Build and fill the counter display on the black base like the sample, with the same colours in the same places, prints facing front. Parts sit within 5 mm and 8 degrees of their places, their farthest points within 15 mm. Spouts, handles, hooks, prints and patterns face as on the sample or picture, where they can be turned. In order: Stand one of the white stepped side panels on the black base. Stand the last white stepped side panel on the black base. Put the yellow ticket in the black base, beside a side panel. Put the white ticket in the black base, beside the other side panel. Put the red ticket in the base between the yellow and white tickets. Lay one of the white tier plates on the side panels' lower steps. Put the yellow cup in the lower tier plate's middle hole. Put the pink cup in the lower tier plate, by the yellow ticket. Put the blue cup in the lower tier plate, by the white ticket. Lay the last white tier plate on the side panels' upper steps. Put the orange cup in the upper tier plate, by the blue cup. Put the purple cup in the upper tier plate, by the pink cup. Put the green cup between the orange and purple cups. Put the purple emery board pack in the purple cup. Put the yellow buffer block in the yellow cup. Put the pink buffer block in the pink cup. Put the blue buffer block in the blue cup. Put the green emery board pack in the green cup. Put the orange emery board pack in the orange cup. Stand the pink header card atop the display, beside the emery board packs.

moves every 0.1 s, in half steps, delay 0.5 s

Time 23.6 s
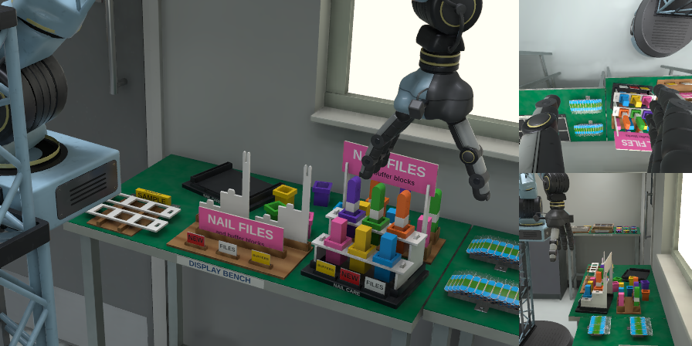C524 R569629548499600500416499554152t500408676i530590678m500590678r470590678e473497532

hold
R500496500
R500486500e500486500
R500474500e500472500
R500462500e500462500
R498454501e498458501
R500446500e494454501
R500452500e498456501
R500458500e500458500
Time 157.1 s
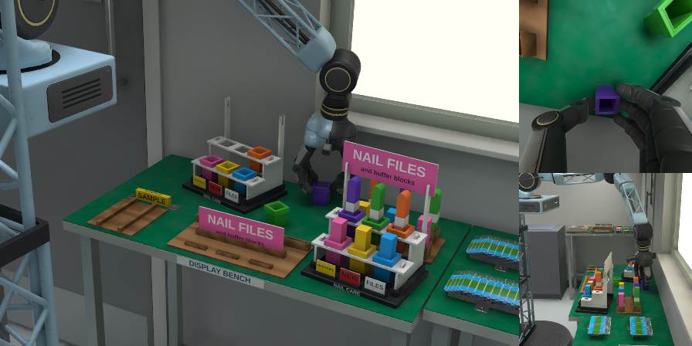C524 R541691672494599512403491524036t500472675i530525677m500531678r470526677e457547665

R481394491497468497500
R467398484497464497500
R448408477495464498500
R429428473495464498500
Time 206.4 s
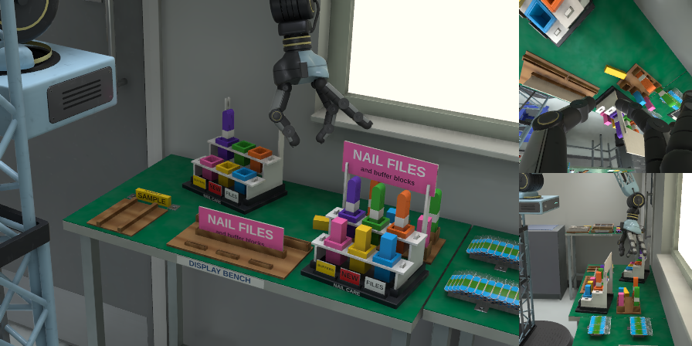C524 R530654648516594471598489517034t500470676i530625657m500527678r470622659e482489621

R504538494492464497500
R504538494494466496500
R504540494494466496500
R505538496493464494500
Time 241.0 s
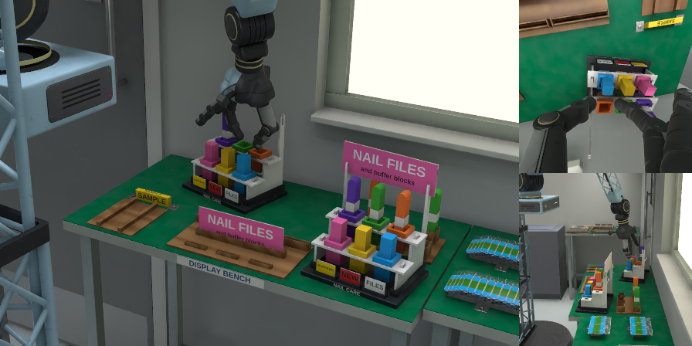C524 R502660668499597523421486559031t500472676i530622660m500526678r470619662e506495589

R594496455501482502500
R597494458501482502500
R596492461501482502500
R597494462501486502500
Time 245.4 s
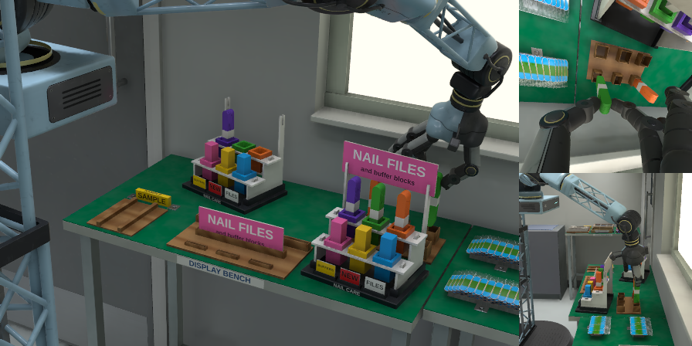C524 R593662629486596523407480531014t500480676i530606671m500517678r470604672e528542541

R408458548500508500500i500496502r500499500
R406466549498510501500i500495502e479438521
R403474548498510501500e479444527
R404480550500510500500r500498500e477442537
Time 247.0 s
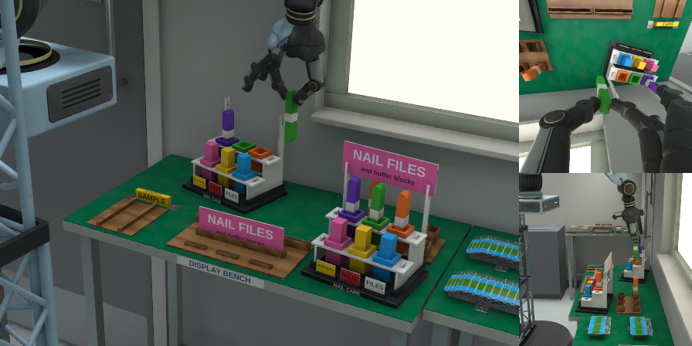C524 R515636671495597523417483553014t500480676i530595676m500517678r470594676e505488573

R470532536
R485526516
R496514502
hold
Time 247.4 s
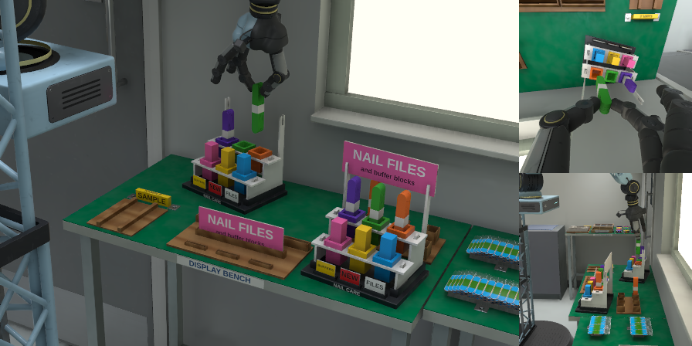C524 R499638687496597523417484554014t500480676i530595676m500517678r470594676e499487591

hold
R500506500500504500500
R500514500501508502500
R498518501501508502500
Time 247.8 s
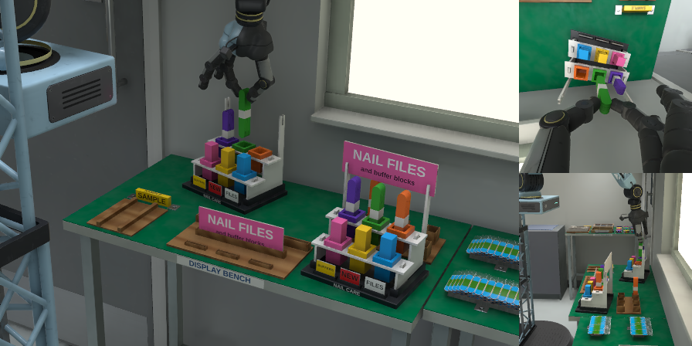C524 R494644692496597523417484554014t500480676i530595676m500517678r470594676e497490598

R498520501
R499524498500502500500
R501532497
R499540498
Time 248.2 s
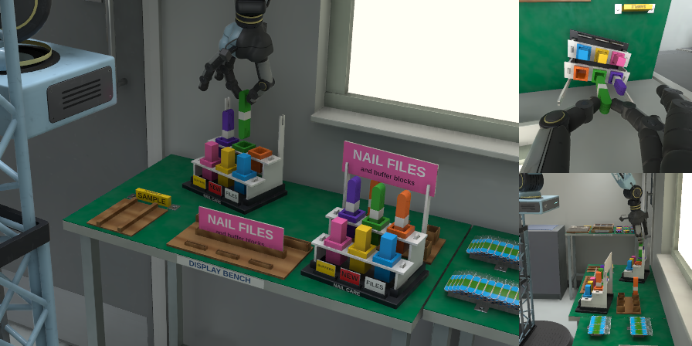C524 R494645692496597523419483556014t500480676i530595676m500517678r470594676e497490600

R499544498
R500538500
R500528500
R500514500
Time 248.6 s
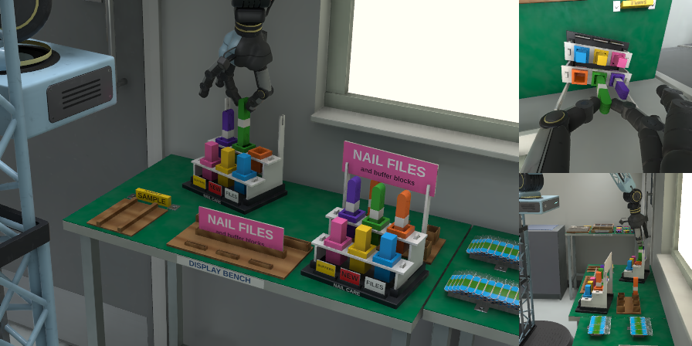C524 R494650691496597523420483558014t500480676i530595676m500517678r470594676e497493603

hold
hold
hold
Rt500504499m500495499
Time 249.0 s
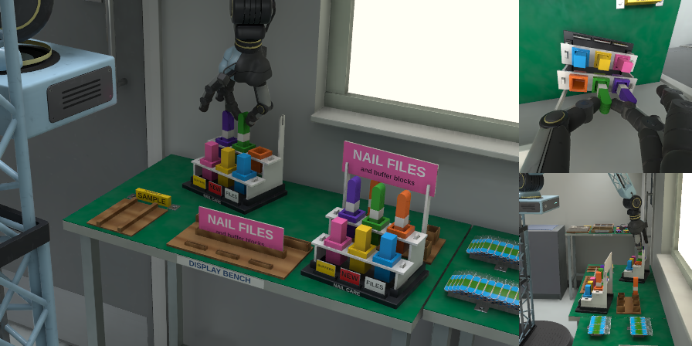C524 R494659691496597523420483558013t500480675i530595676m500517678r470594676e498497608

R500502500t500499500m500499500
Rm500501500
Rt500499500
Rt500499500m500501500
R500502500t500498500i500502499m500501500r500502499
Rt500496500m500504500
R500498500
R500484500t500498500i500510495r500510495
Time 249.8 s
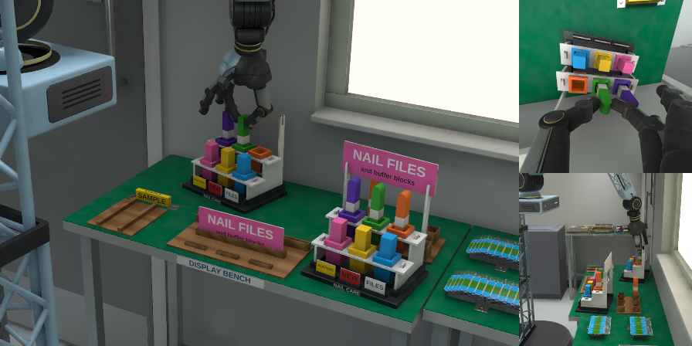C524 R494659691496597523420483558016t500479676i530595676m500518678r470594676e498497608

R501468497i500516491r500515492
R506448495t500498500i500517490m500502500r500521487
R515438489i500516490m500502500r500515490
R541444468498498501500i500512491r500511492
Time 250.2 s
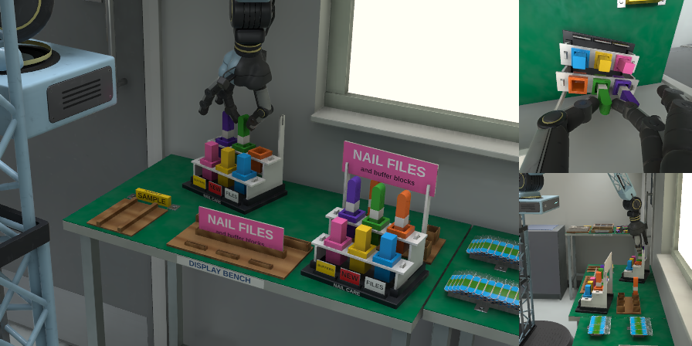C524 R494659691496597523420483558022t500476676i530596675m500521678r470596675e498497608

R564460447497496503500i500510492r500507495e544502408
R579478438496496506500r500505496e556522400
R585492435496494506500r500504497e554534407
R585504440496494506500i500505496r500503497e551542418
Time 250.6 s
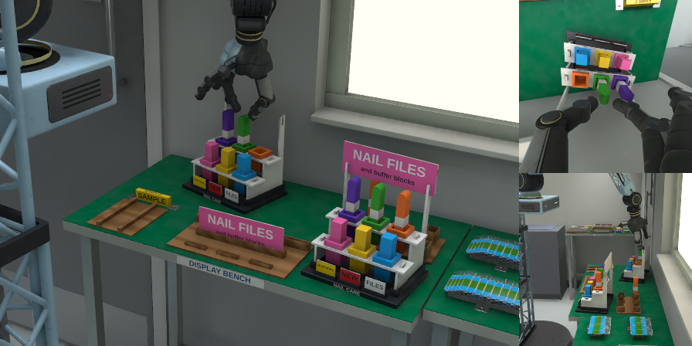C524 R496649690496597524420483558026t500474676i530614665m500523678r470615664e497491601

R585510441494494505500i500505496r500503498e545546429
R588518442494494505500e540548438
R587522445495494504500i500501499
R587524445495494504500i500501499
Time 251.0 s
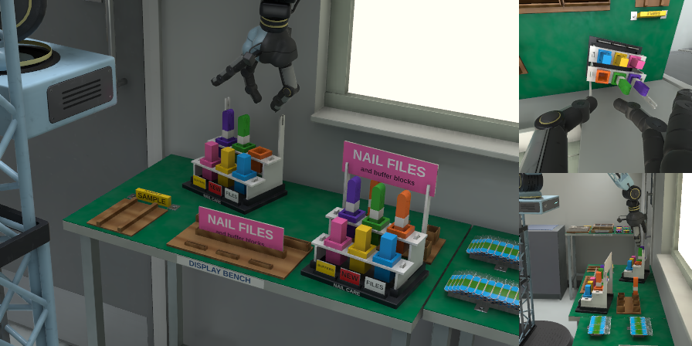C524 R511643678493597521419482555028t500474676i530621661m500524678r470622659e507494582

R587522445494492505500
R588524447494492505500
R587526450495494504500
R587528450495496502500e522556477
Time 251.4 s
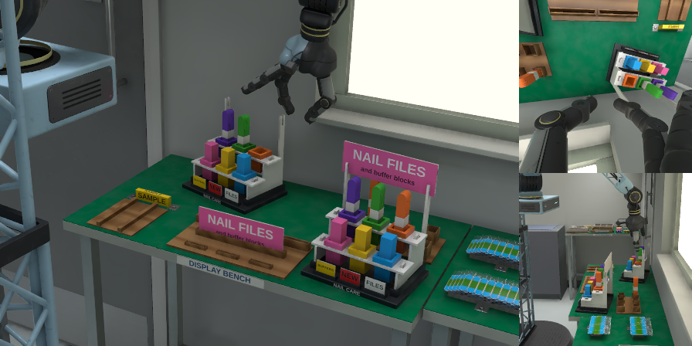C524 R530647665488598517417481552028t500473676i530624658m500524678r470625656e516504568

R583530451495496502500e520556482
R573538458496496502500e517554490
R557542470e514546496
R532538483e509534500
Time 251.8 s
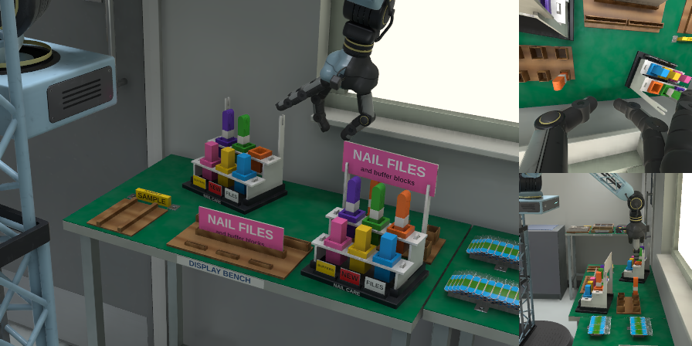C524 R549652654482598513415479548028t500473676i530623658m500524678r470625657e522516559

R513528494e505522502
R502514499
hold
hold
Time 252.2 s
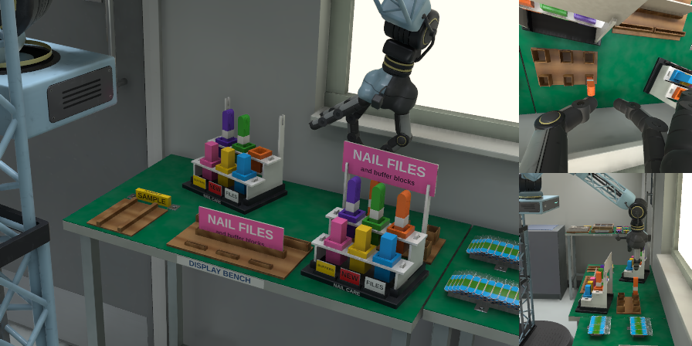C524 R564660644480597510414478546028t500473676i530623658m500524678r470625657e526528556

hold
R500512500499500498500
R500526500
R500538500
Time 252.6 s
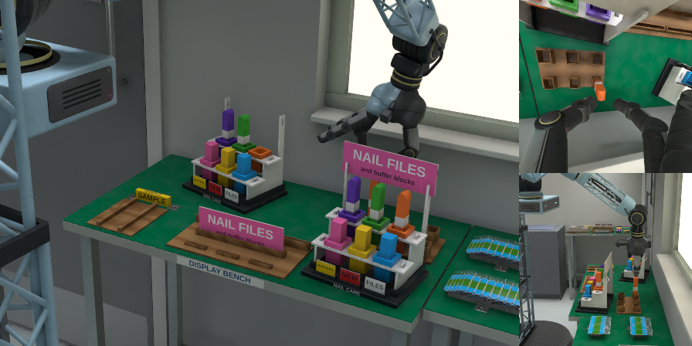C524 R566664643480598510414478546028t500473676i530623658m500524678r470625657e526531556

R499542498t500501500m500498500
R497538499t500505500m500495500
R500528500
R500514500t500505500m500495500
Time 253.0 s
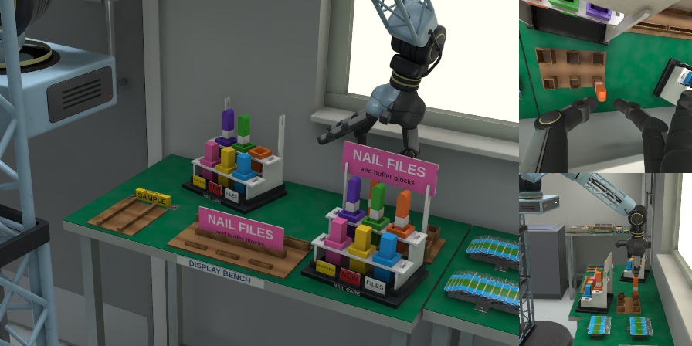C524 R566666643481598509414479546028t500473676i530623658m500524678r470625657e527533557

R500504500t500505500m500495500
Rt500505500m500495500
Rt500501500m500499500
Rt500502499i500501499m500495498r500499501
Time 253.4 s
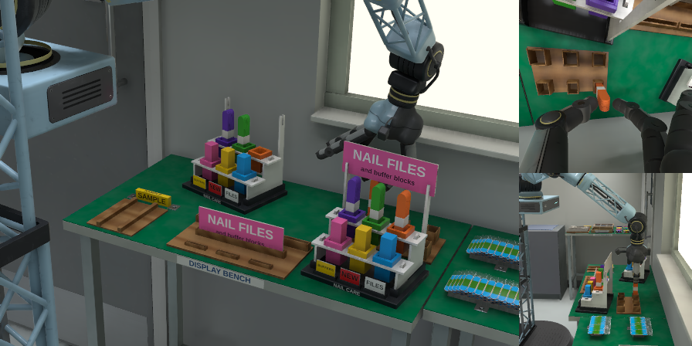C524 R566675643481598509414479546020t500477676i530623658m500520678r470625657e528538559

Rt500505498i500497502m500490496r500496504
Rt500507497i500493506m500488495r500491508
Ri500491507r500491507
R498498501t500508497i500493505m500489496r500492506
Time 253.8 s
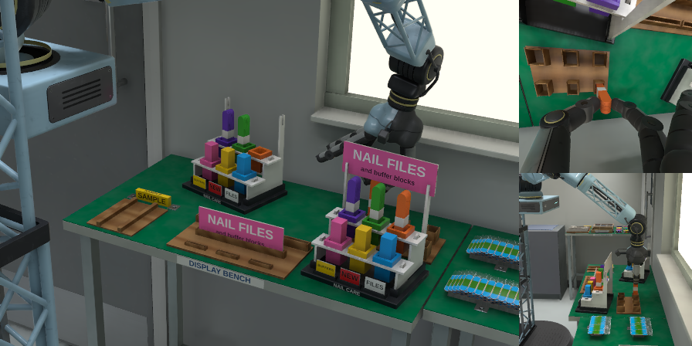C524 R566675643481598509414479546015t500480676i530623658m500518679r470625657e528538559

R498486501i500494504r500492506
R500472500i500493504r500492505
R500458500i500493505r500492505
R496446502i500492505r500493505
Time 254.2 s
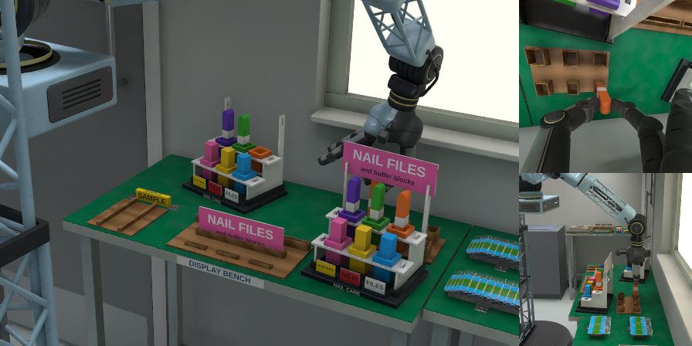C524 R566675643481598509414479546013t500480676i530616665m500517678r470618663e528538559

R478438510500502500500r500492505e489452490
R457434517500504500500i500500499r500494503e485442491
R435440527500508500500i500500499r500500499e480434500
R422446536499510498500i500498501r500500499e476430515
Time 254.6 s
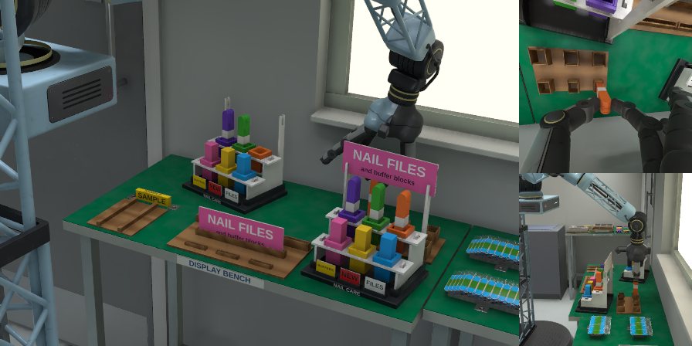C524 R566669643482598509414479546013t500480676i530607670m500517678r470608670e527534558

R414454537497510499500i500494503r500497501e475434522
R411456536498512501500i500494503r500494503
R413458535500512500500r500493503
R412460533500512500500
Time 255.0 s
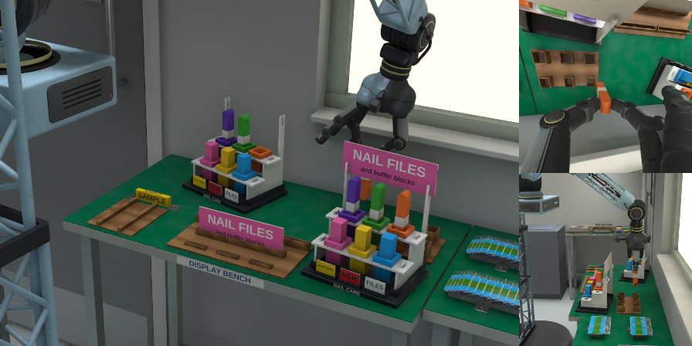C524 R558656647483598510415480549013t500480676i530603672m500517678r470601674e524521557

R410460534498512501500i500497501
R411460536498510501500
R417468544500510500500e467456539
R420476556500510500500e470468549
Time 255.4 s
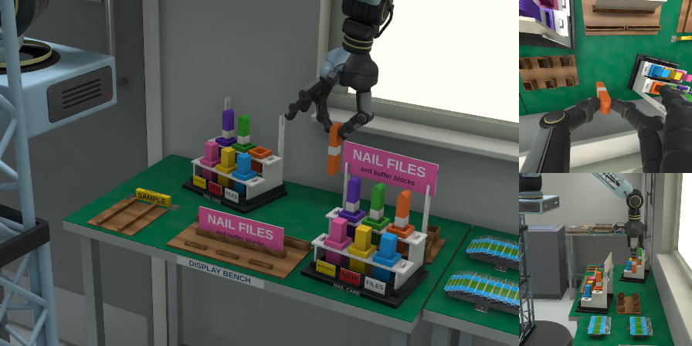C524 R539646655485598510419482556013t500480676i530597675m500517678r470597675e517506563

R428488570498508501500e476486564
R439500578e483500569
R452518572500502500500e492516565
R465528558
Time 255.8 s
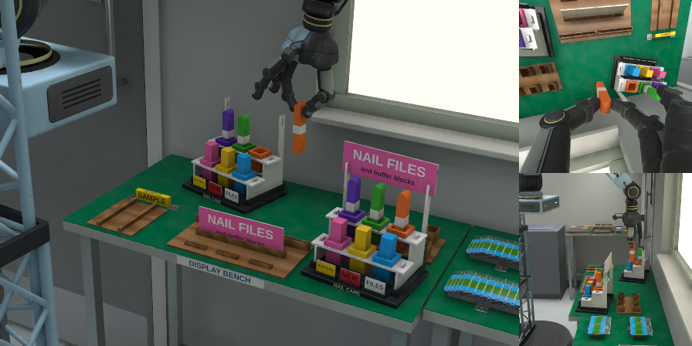C524 R520638663487599511425483563013t500480676i530594676m500517678r470594676e509494571

R480528533
R491524513
R499512503
hold
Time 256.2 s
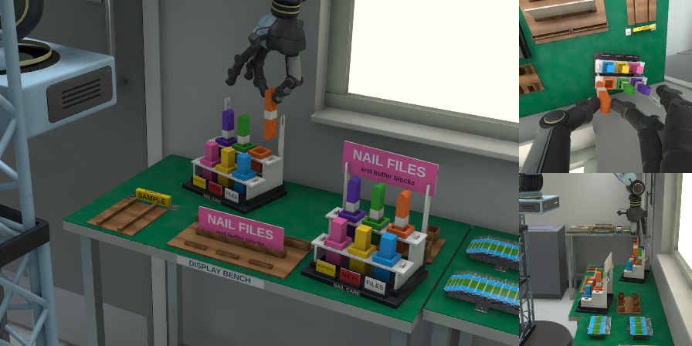C524 R507638679488599510427484567013t500480676i530594676m500517678r470594676e505493585

R500500500
hold
hold
R500506500
